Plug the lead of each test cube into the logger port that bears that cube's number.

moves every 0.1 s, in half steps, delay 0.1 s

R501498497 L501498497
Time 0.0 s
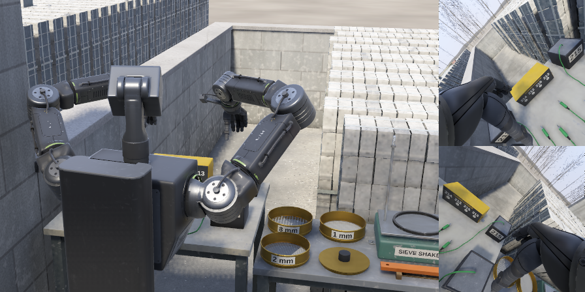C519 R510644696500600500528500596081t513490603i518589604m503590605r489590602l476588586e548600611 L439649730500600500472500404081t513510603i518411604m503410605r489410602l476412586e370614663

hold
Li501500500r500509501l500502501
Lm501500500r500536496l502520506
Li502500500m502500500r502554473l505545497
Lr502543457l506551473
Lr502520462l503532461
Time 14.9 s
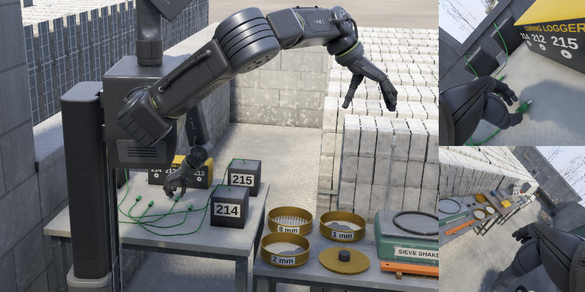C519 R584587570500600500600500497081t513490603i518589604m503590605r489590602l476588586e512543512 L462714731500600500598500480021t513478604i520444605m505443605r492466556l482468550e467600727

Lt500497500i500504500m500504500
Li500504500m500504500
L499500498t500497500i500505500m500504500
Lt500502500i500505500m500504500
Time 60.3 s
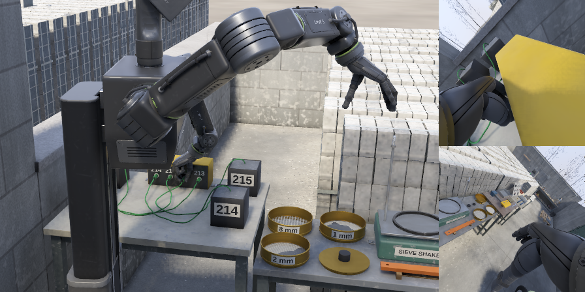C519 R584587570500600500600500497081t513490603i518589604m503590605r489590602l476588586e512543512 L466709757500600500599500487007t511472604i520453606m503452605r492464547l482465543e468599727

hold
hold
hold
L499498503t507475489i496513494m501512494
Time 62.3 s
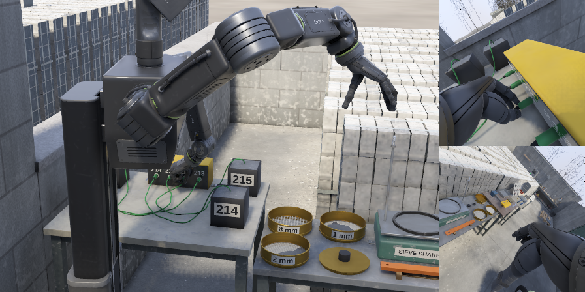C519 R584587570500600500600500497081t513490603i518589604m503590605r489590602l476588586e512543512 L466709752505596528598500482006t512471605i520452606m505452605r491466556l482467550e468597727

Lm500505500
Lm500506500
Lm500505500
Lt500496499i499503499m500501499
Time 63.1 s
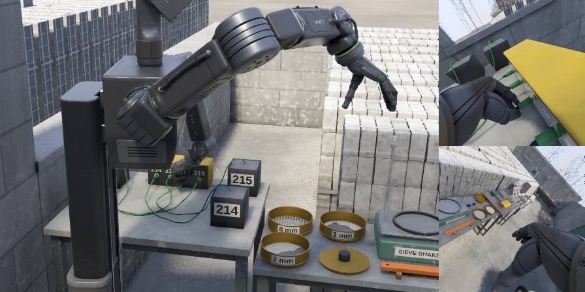C519 R584587570500600500600500497081t513490603i518589604m503590605r489590602l476588586e512543512 L466709752505596528598500482003t512471605i520452606m505458606r491466554l482467549e468597727

L503498514i499504499r500500498l500500498
L504498519t501491498m500504498r500500498
L507500524t502490497i499505498m500505497r500500498l500500498
L509500527t503488497i499506498r500500498
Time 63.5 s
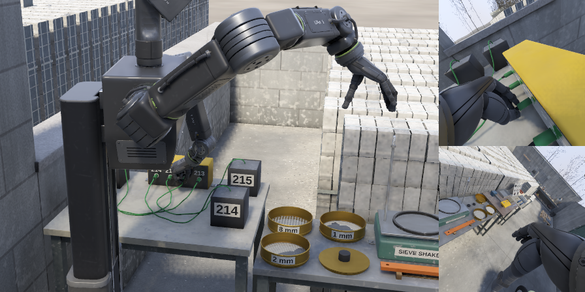C519 R584587570500600500600500497081t513490603i518589604m503590605r489590602l476588586e512543512 L466709754505596527598500482003t511471605i520453606m505458606r491466551l482467547e467598727

L510502529t504487496m500507497r500500498l501499498
L508500526t505486495i499507497m499507496r500499498
Lt507487496r500499498
Ll500499499
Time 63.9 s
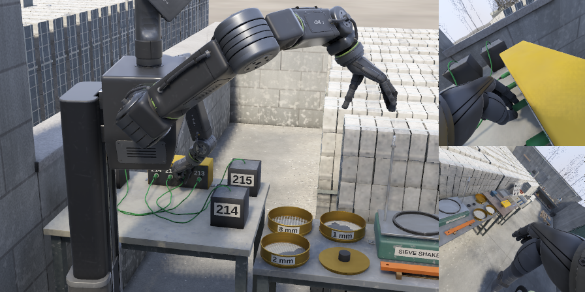C519 R584587569500600500600500497081t513490603i518589604m503590605r489590602l476588586e512543512 L466709756505596527598500482002t506469604i520452606m505457606r492466549l483467544e467599727

Lm500508496
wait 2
L502498508t506491498i499506498m500506497r500499499l500499499
L498498501t502497499i500502499m500502499r500500499l500500499
L497498499t500501500i500499500m499500500r500501500l500500501
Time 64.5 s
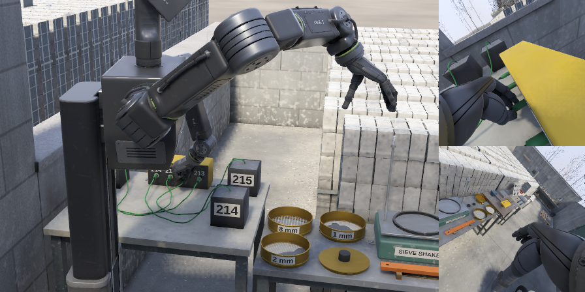C519 R584587569500600500600500497081t513490603i518589604m503590605r489590602l476588586e512543512 L466709756505596527598500482002t505469604i520452606m506457606r492465548l482465543e467599727

Li500499500m500499500r500501501l500501501
Lt500502500i500498500m500498500
Lt500502500i500498500m500497500
Lt502506500i500495500m500492500r500500501l501500501
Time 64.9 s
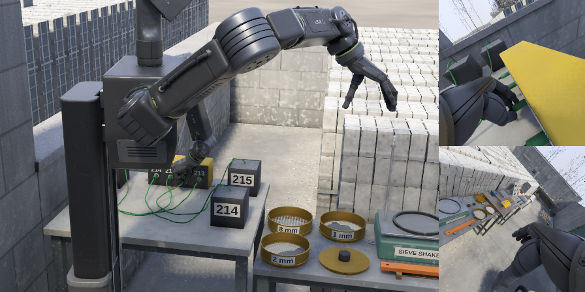C519 R585587570500600500600500497081t513490603i518589604m503590605r489590602l476588586e512543512 L467710756505596528598500482006t505471603i520450606m505455606r492466548l482466544e468598727

Lt504508501i500492500m500485499r500500503l500500502
Lt506506501i500495500m500485499r500501503l500500503
Lm500493500r500501503
Lt504501500m500501500r500500502
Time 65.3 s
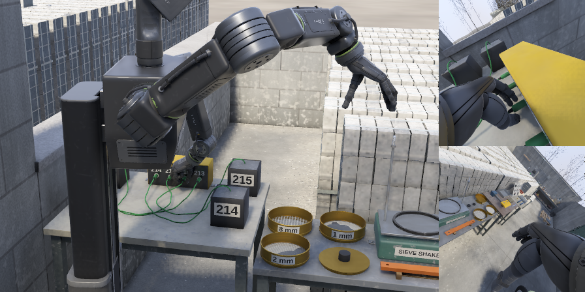C519 R584587570500600500600500497081t513490603i518589604m503590605r489590602l476588586e512543512 L466709756505596528598500482020t508477604i520444606m505445605r492466550l482466545e468598727

L498490492m500503500r500500502l500500501
L496474481r500500502l500500501
L495456464t500505500i500495500m500496500l500500501
L496444440t500511500i500489500m500490500r500500501l500500501
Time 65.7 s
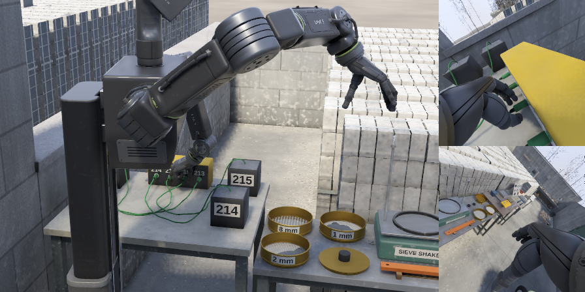C519 R584587570500600500600500497081t513490603i518589604m503590605r489590602l476588586e512543512 L466708755505596528598500482023t512479604i520443606m505442605r492467554l482466548e468596727

L498442419t500515500i500485499m500485500r500499501l501501502
L498446400t500518500i500483499m500483500
L499450393t500518500i500483500m500482500
L502454393t500517499i500486500m500483500
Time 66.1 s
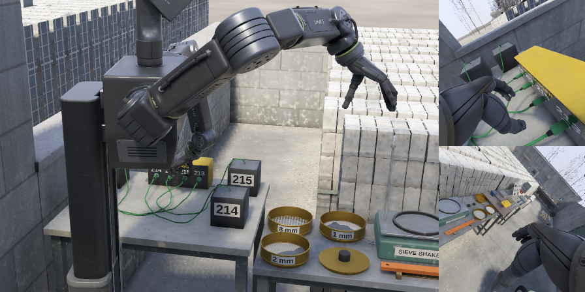C519 R584587570500600500600500497081t513490603i518589604m503590605r489590602l476588586e512543512 L466699743505596528598500482053t512493605i520427605m505427605r492466555l482467549e471586727

L502460407
L502468423i500495499
L502478446
L498488469
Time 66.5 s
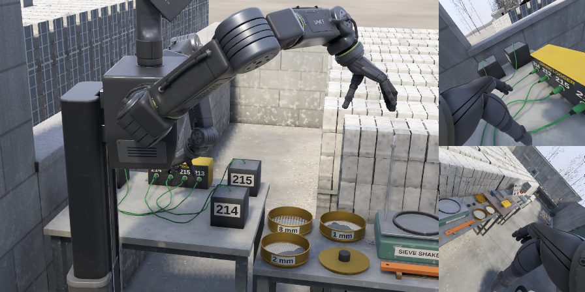C519 R584587570500600500600500497081t513490603i518589604m503590605r489590602l476588586e512543512 L467692727505596528598500482081t512510603i520413605m505411606r492466555l482467550e472582727

hold
hold
hold
hold
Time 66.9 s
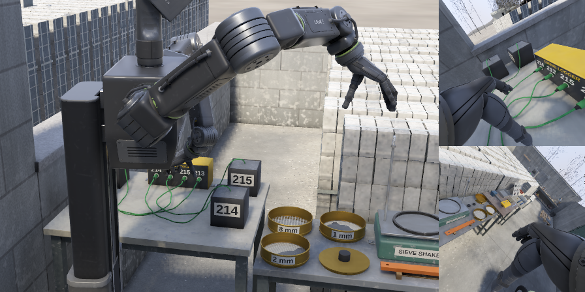C519 R584587570500600500600500497081t513490603i518589604m503590605r489590602l476588586e512543512 L467691724505596528598500482081t512510603i520412605m505411606r492466555l482467550e472582727

hold
hold
hold
hold
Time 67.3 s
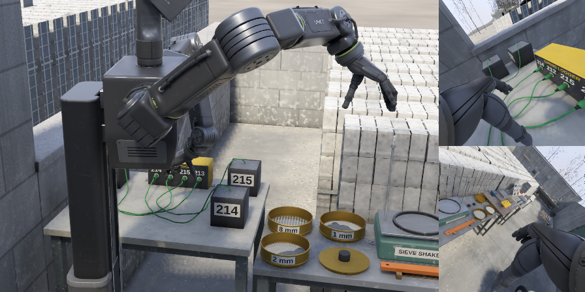C519 R584587570500600500600500497081t513490603i518589604m503590605r489590602l476588586e512543512 L467691724505596528598500482081t512510603i520412605m505411606r492466555l482467550e472582727

hold
hold
hold
hold
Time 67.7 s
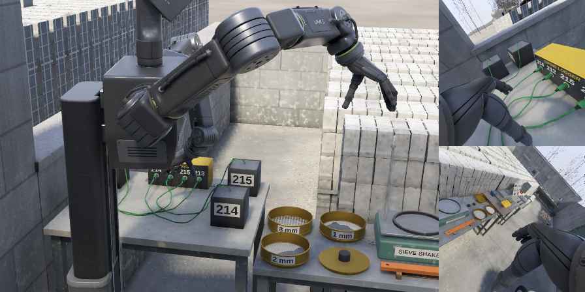C519 R584587570500600500600500497081t513490603i518589604m503590605r489590602l476588586e512543512 L467691724505596528598500482081t512510603i520412605m505411606r492466555l482467550e472582727

done
